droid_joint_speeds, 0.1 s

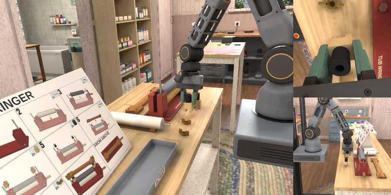R joints 16 18 133 21 34 -124, 371 -50 71, 0 21 -98, 100 0 0, 32. Torso joints 480. Base. Camera 145 838 420, 40 -85 -34, -91 -40 -6

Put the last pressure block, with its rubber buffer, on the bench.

[-0.01, 0.24, -0.01, 0.16, -0.22, -0.17, 1.00, 0.000, 0.000, 0.000, 0.00]
